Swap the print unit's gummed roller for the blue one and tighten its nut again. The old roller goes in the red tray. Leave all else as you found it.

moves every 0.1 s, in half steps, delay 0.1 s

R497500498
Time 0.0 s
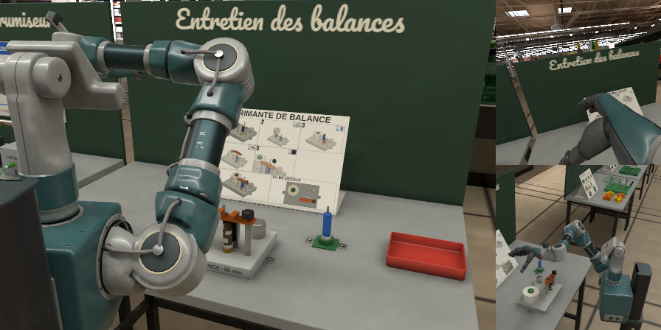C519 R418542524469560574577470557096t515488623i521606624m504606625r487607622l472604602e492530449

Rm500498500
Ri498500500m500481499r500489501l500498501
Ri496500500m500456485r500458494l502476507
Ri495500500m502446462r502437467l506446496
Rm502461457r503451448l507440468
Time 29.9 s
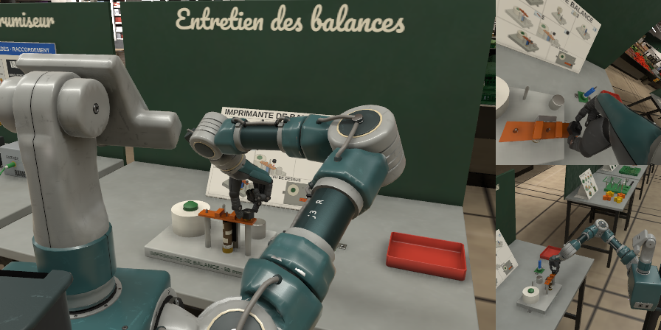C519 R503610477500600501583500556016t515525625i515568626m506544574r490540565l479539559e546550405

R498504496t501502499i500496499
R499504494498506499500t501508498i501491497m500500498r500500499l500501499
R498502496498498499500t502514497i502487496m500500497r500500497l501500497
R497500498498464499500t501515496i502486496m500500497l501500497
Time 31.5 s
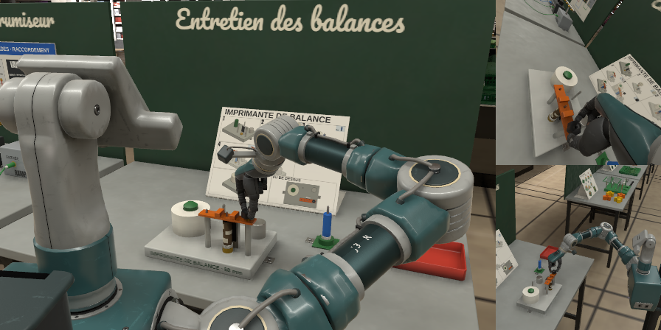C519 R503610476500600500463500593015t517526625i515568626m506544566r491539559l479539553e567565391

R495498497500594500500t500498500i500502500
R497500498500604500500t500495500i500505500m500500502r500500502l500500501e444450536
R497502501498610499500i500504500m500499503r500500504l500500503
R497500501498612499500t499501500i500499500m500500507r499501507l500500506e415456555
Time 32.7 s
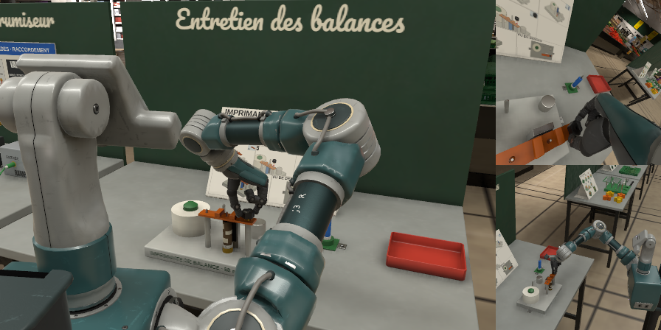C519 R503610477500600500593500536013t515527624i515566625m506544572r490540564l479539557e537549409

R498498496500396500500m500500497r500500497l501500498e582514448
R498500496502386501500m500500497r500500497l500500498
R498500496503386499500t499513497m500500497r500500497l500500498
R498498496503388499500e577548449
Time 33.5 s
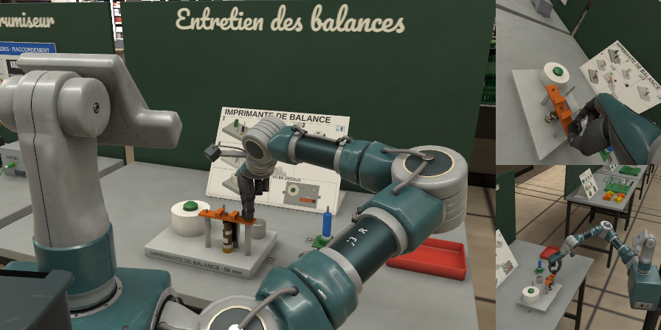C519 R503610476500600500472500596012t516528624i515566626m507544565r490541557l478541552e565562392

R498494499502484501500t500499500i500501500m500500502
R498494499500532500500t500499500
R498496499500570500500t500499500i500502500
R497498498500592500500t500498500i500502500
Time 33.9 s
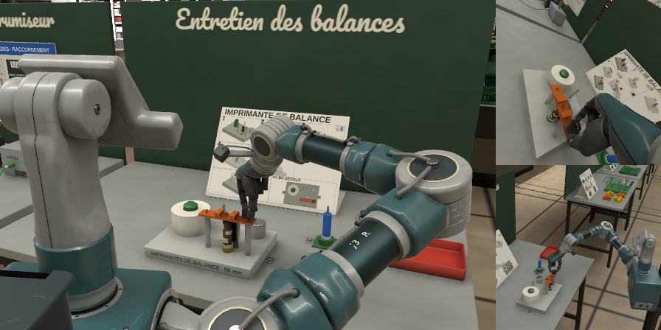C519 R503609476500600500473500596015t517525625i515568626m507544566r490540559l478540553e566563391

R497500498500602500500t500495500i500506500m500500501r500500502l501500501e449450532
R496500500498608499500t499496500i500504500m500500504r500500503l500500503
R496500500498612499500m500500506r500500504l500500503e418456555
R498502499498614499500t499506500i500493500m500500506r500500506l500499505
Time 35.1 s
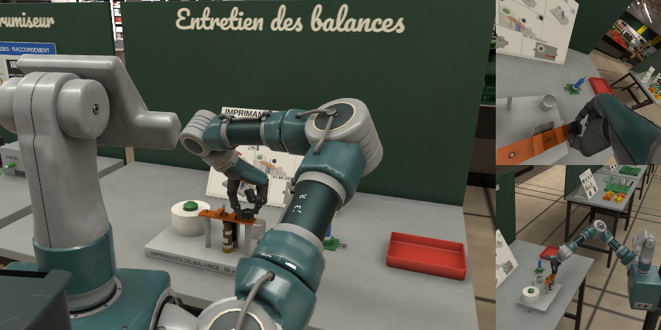C519 R503610477500600500589500545012t515527624i515566625m507544572r490540564l479540558e538549409

R498498496500386500500t501513497m500500497r500500497l500500498
R498498496501384498500i502485496m500500497r500500497l500500498e586536443
R498498496503386499500
R498498496503392499500t499513497m500500497r500500497l500501498
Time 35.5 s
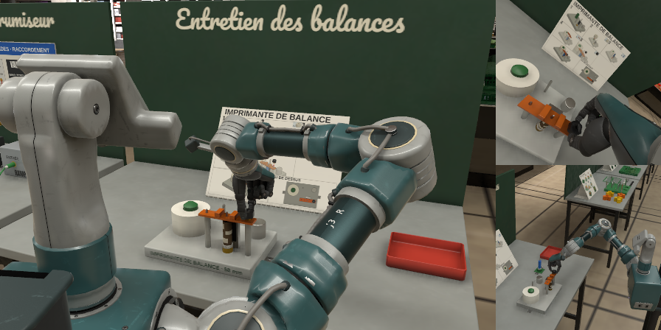C519 R503610476500600499529500596012t517527624i515566625m507544568r490540561l479540555e555553398

R499498497502400501500e551548468
R498498499502408501500m500500497r500501498l500501498
R500498500503436502500
Ri503484495m500501498r500501499l500501498
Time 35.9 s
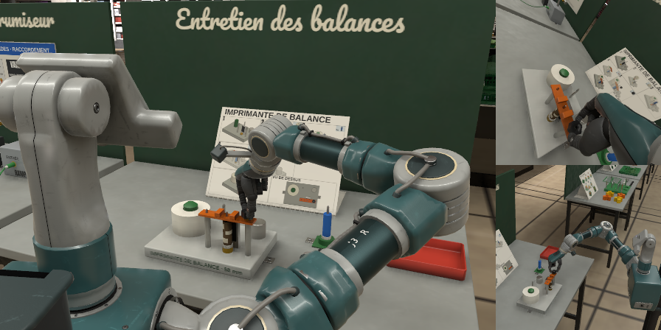C519 R502610476500600500462500592012t516527624i515566625m507544565r490540558l478541553e566562392

hold
Rt498513496r499501499
Rt499511497i502487496
R498496499501498498500t499505499i500495499r500501500
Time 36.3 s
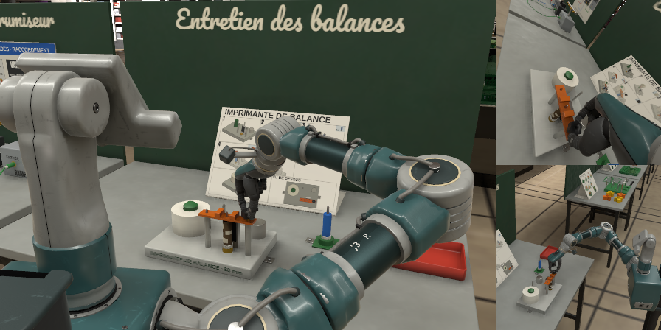C519 R503610476499600500457500590013t516527624i516566625m507545563r490541557l478542551e567565391

R499494497501502498500t501500500i500501500r501499501
R499494497500530500500t500499500i500501500
R498496499500564500500t500498500i500501500e481464504
R495498497498586499500t500498500i500502500
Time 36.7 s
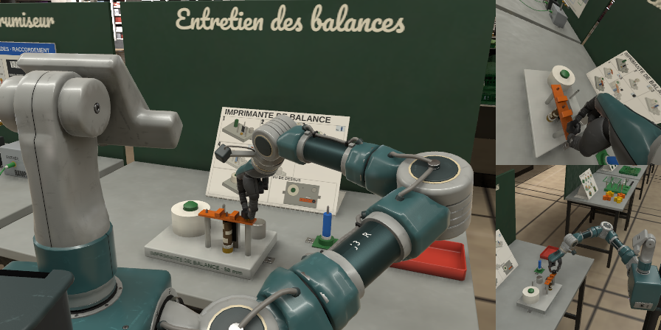C519 R503609476500600500470500595016t517525624i515568626m507545563r491541558l478542551e567564391

R492498497498600499500t500496500i500504500m500500501l500500501
R496500500500608500500t499496500i500505500m500499505r499500503l500499501e435450544
R496502500500612500500i500503500m499500506r499499504l501498505
R497500498498612499500t499505500i500494500m499499509r499500508l501498508e411462555
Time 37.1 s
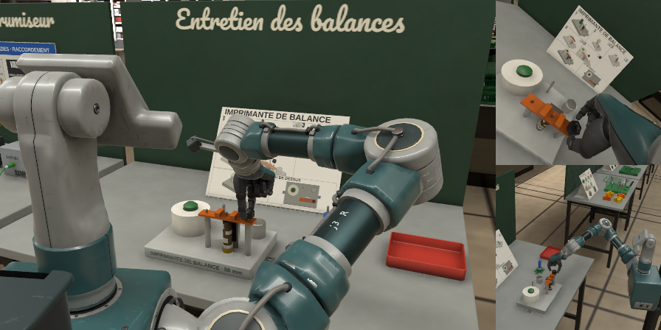C519 R503609476500600500542500591022t516521624i515573626m507544567r490540559l478541552e557553397

R497500498498614499500i500494500r500500506
R497500498498600499500i500493500
R497504498498560499500t500499500i500494500
R498504496t500503500i500495499
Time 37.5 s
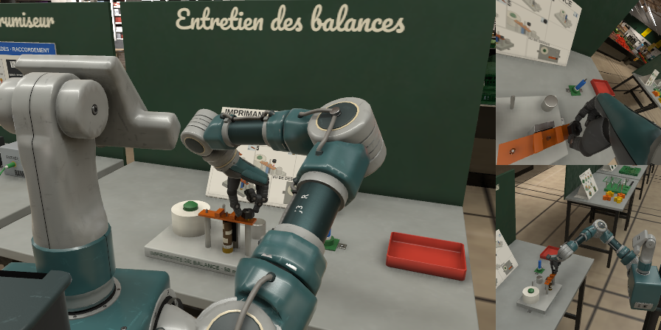C519 R503609477500600501592500538015t515525624i515567626m506543574r490540566l479539560e539548408

Rt501508498i501491497m500500498r500500498l500500498
R496500495498486499500t501514496i502487495m500500497r500500497e506496494
R496500495498444499500t501515496i502486496m500500497r500500497l501500497
R498500496500406500500t500513497m500500497r500500497e575508453
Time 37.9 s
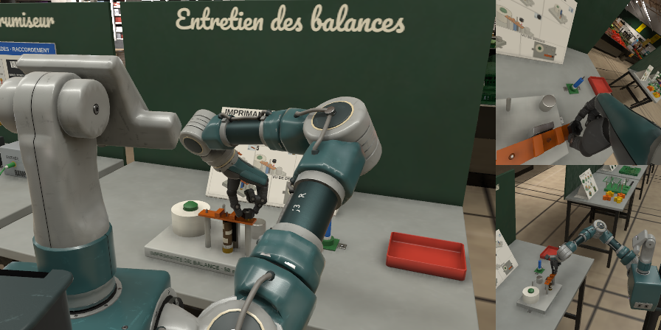C519 R503610477501600500591500542012t516527624i515566625m506543572r490540564l479539558e538548409

R498498496502388501500m500500497r500500497l501500498
R498498496503386499500m500500497r500500497l500500498
R498498496501386498500m500500497r500500497l500500498e582546448
R499498497500390500500
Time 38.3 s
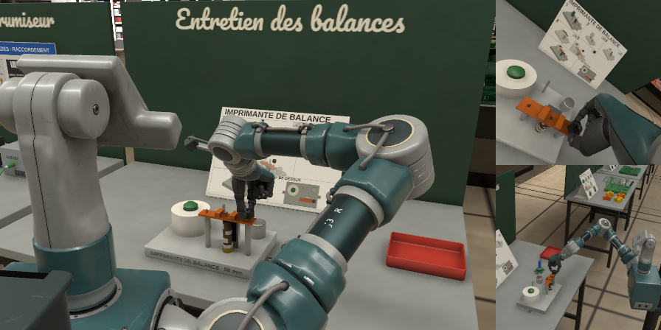C519 R503610476500600500533500594012t516527624i516566626m506544568r490540560l479540555e554552398

R499498497502398501500m500500497r500501497l500501498
R499498497503406502500t499511497l500500498e537548479
R500496500502430501500t500505499i501493498m500500499r500500499l500500499
R500494500502466501500t500499500i500501500m500500502r500499502l500500501
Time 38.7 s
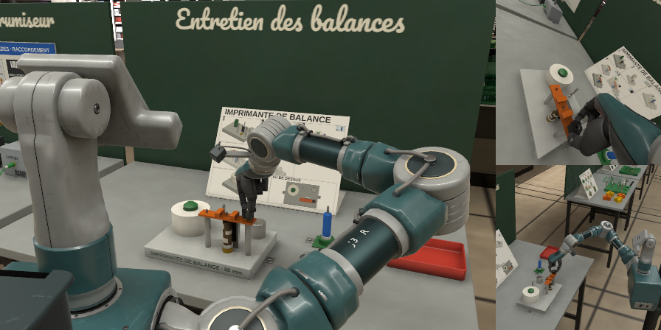C519 R503610476500600500464500593012t516527624i516566626m506544565r490541557l479540552e566562391

R498494499502514501500l500500502
R497494498500558500500t499499500i500502500
R495498497500584500500t499498500i500502500e471454512
R496500500500598500500t500497500i500503500
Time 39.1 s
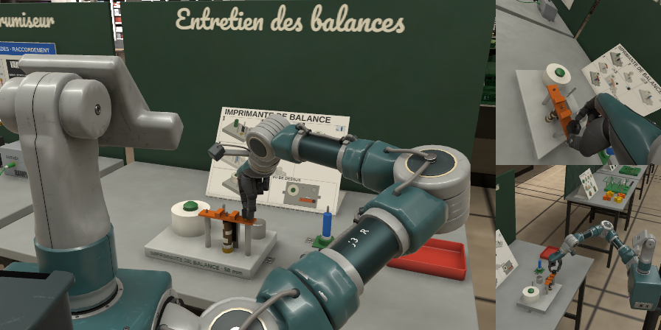C519 R503609476500600500482500598016t516525624i516569626m506544567r490540560l478540554e565561391

R498500499500606500500t500496500i500505500m500500503r500500502l500500502e438450539
R497500501498610499500t499497500i500503500m500500505l501499504
R498500499498614499500t499503500i500495500m500500507r500501506l501499505e412462558
R497500498498614499500t499505500
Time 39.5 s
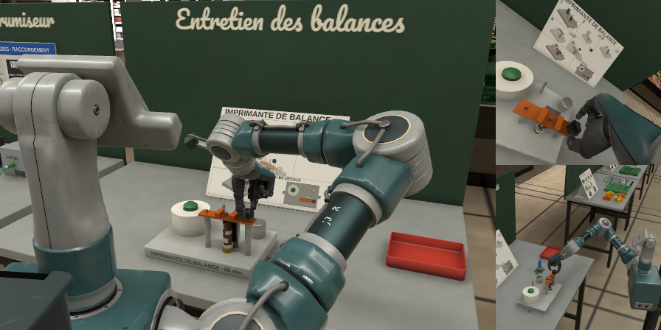C519 R503609476500600500556500583021t516522624i516573626m506543571r491539562l479539557e553551398

R497500498498606499500t499505500i499493500e411486555
R497502498498568499500t500499500i500493500
R498504496498528499500t500502500i500495499
Rt501508498i501491497m500500498r499500498l500500498
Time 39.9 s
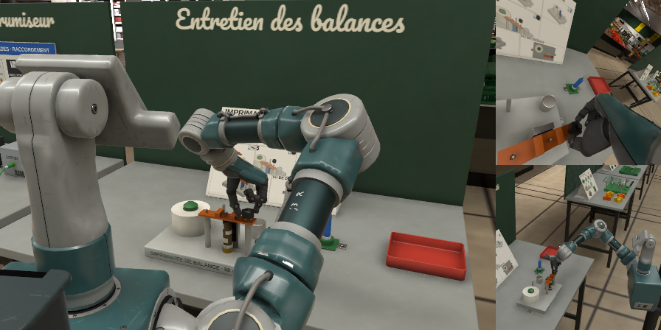C519 R503609477501600501594499535015t515525624i515566626m506543574r491540566l479539560e537547408

R496502495500492500500t501514496i502487495m500500497r500500497l500500497
R495500497500452500500t501515496i502487496m500500497r500500497l501500497
R497500498500410500500t501513497i502486496m500500497r500500497l501501497e569508458
R499498497500390500500m500500497r500500497
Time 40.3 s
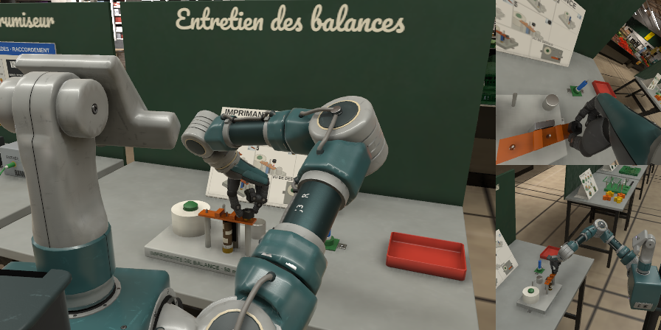C519 R503610476500600500584500555012t515527624i515566625m506544571r490540563l479539557e540548407

R498498496500386500500t500512497m500500497r500500497l500500498
R497500498501388498500m500500497r500500497l500500498e584544446
R497498498503390499500
R498498496502398501500m500500497r500501497l500501498
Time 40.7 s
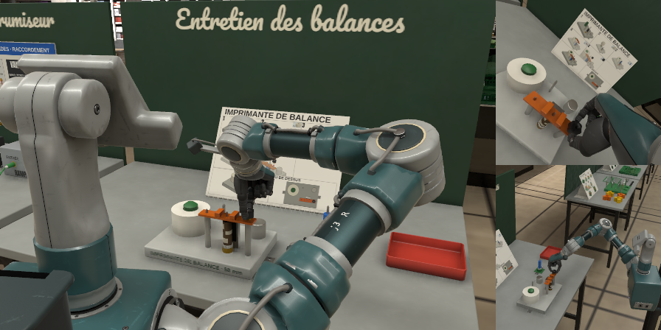C519 R503610476501600500517500598012t516527624i515566625m507544567r490540559l479540554e557553396

R499498497502404501500e543550477
R498496499502424501500t500507499i501492498m500500499r500500499
R498494499502460501500t500501500i500499500m500500502r500499501l500499501
R498494499501504503500t500499500i500501500
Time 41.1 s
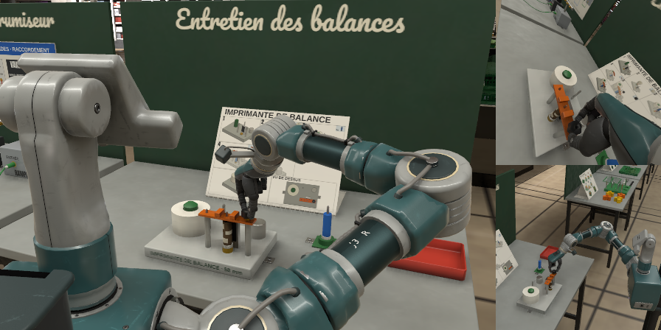C519 R503610476501600500458500591013t516527624i515566625m507544565r491541557l479540552e566563391

R498496499499550502500t499499500i500501500r500500501
R497498498500580500500t499498500i500502500e471452508
R497500498500596500500t500498500i500502500
R497500498498606499500t500496500i500505500m500500502r500500502l500500502
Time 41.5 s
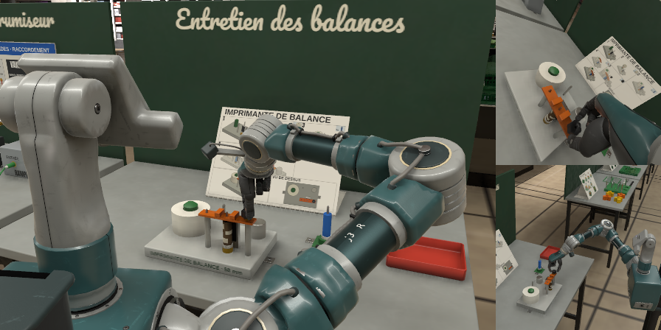C519 R503609476500600500496500600017t515524624i515569626m507544567r491540559l478539553e564558392

R498500499498610499500i500504500m500500505r500500504l501499502e424452549
R497500501498612499500t500502500i500497500m500500507r499500507l500500506
R498500499498614499500t500506500i500494500l500500505e406470559
R498500499498612499500i500494500
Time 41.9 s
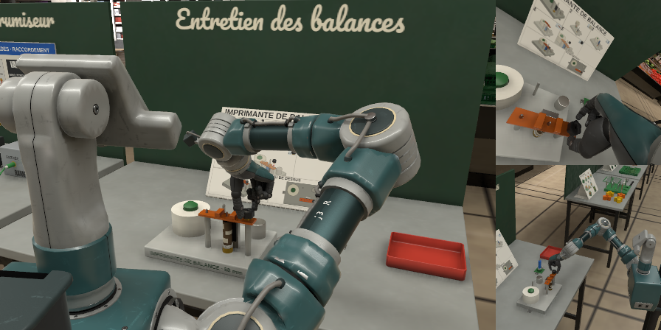C519 R503609476499600500569500573018t515523624i515570626m507543573r490540564l479539558e549549400

R497502498498578499500t500505500i500493500r500500501
R497504498498534499500t500502499i500497499
Rt501506498i501491497m500500498r500500499l501500499
R498502496498498499500t502512497i502487496m500500497r500500497l501500497
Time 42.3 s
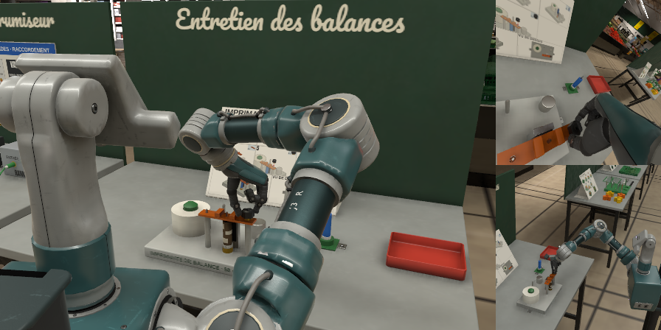C519 R503609477500600501594500535014t515526624i515566626m507544574r490540566l478539560e537547408

R496502495498462499500t502515496i502486496m500500497
R496500495500418500500m500500497r500500497l501500497e563504460
R498500496502392501500t501513497m500500497r500500497
R498500496501386498500t500513497m500500497r500500497l501500498e590530443
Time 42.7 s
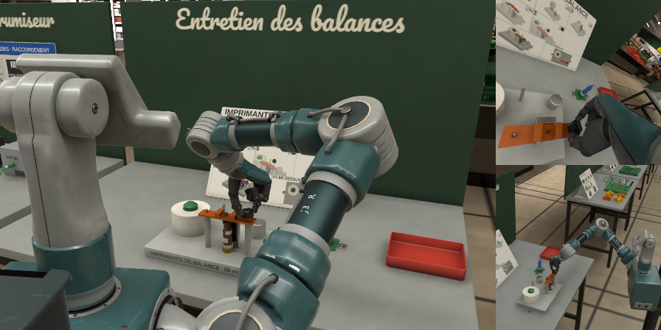C519 R503609476500600500574500567012t516527624i515566625m507544570r490540562l479539556e543547405

R498500496501386498500m500500497r500500497l500500498
R497498498502388501500e579552450
R499498497502394501500t499512497m500500497r500501497l500500498
R499498497503402499500
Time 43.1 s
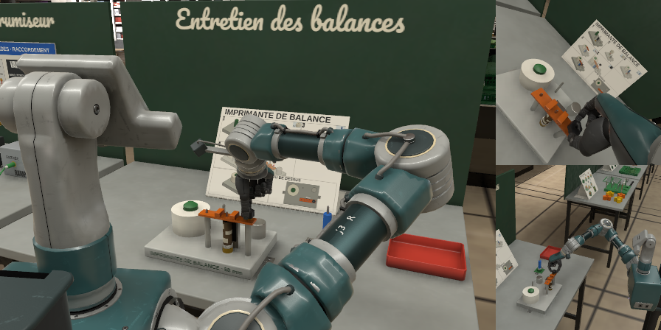C519 R503610476500600499502501600012t516527624i515566625m507544567r490540559l479539554e560555394

R498498499503418499500m500500497l500501498e529542488
R500498500502452501500
Rm500501498r500501499l500501499
hold
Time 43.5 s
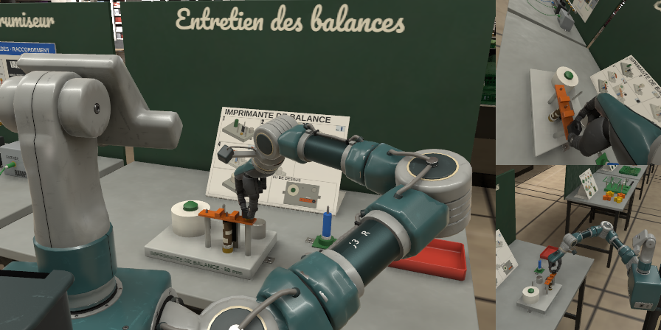C519 R503610476500600500456500590013t516527624i515566625m507544564r490541557l479540552e566563391

R500498500502500501500
Rr499501499l500501499
hold
Rt499509498i501491498r500501500
R498496499500500500500t499502500i500498500r501500500l500499501
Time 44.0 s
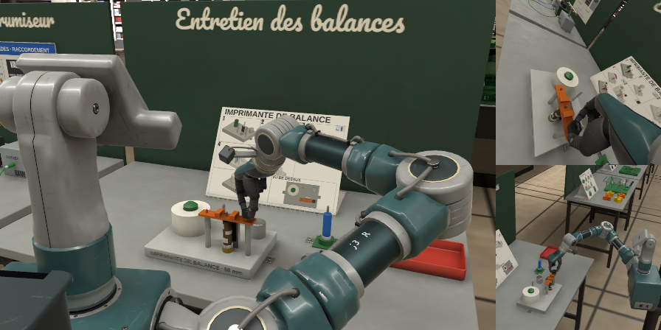C519 R503610476500600501456499590013t516527624i515566625m507545563r490542556l478541551e567563391

R498494499500510500500t500499500i500501500r501499501
R498496499500544500500t500499500i500501500
R498498496498576499500t500499500i500502500
R495498497498594499500t500498500i500502500e459448519
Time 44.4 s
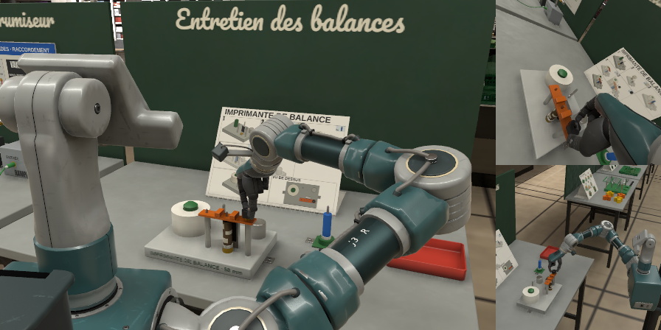C519 R503609476500600500476500597016t516525625i515568626m507545563r491541557l478540552e566561391

R496500500500602500500t500496500i500504500m500499503r500500502l501500502
R496500500500608500500t499496500m500499507r499499504l501500503e427448544
R497500498498612499500t499501500i500500499m499499509r499499508l501499507
R497500498498614499500t499506500i500494500m499500508e407466557
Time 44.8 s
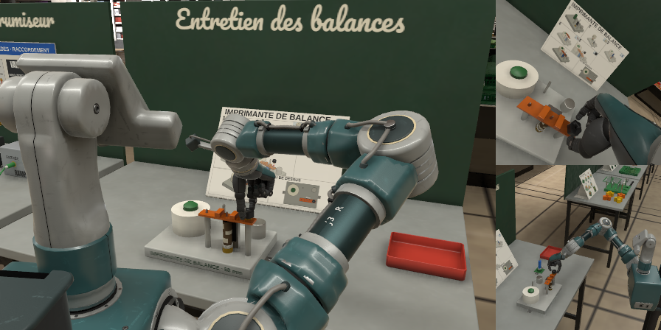C519 R503609476499600500549500587021t516521625i515572626m507544568r490540560l479540554e555551397

R497500498498614499500i500495500r500500504l500499504
R497500498498586499500t500506500i500495500
R498504496498542499500t500502499i500498499
R500504496t501506498i501492498m500500499r500500499l500500499
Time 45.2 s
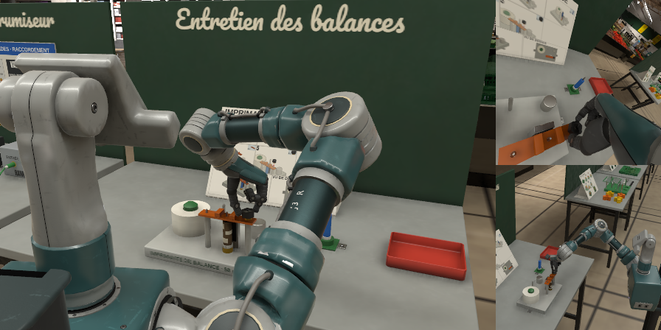C519 R502609477500600501593500536014t515527625i515568626m506544574r490540566l479539559e537546408

R499502497498500499500t502511497i502487497m500500497r500500497l501500497
R497502498498470499500t501515496i501486496e517498487
R497500498500426500500m500500497r500500497l501501497
R498500496500396500500i502487496m500500497r500500497e584514449
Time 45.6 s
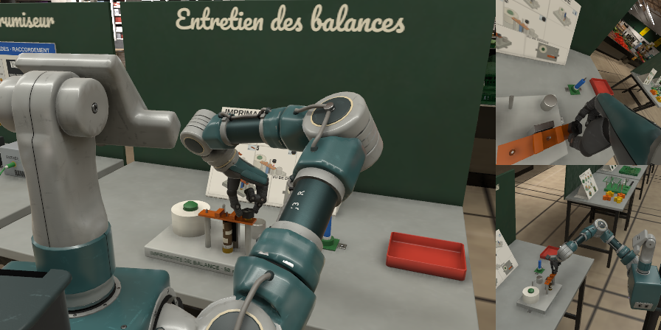C519 R503609476500600500588500548012t515527624i515566625m506544571r490540563l479539557e538546407

R499500497501386498500m500500497l500500498
R498498496503386499500m500500497r500500497l500500498e590542443
R498498496502388501500
R498498499502394501500m500500497r500501497l500501498e563552460
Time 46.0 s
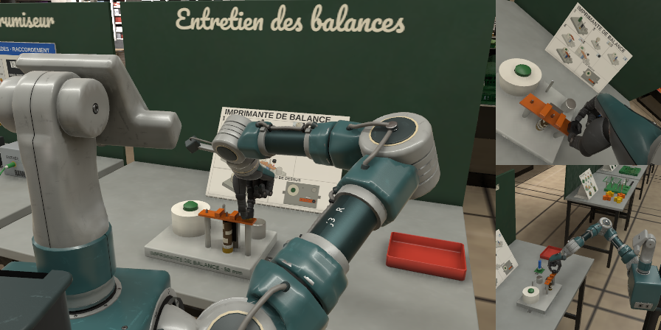C519 R503610476500600500525500597012t516528624i516566625m506544567r490540559l479540554e555551397

R498498499502402501500
R498498499502412501500t499510498i501489498
R500496500503446502500t500503499i500496499m500500501r500500501
R500494500502486501500t500499500i500501500m500500502r500499501l500499501
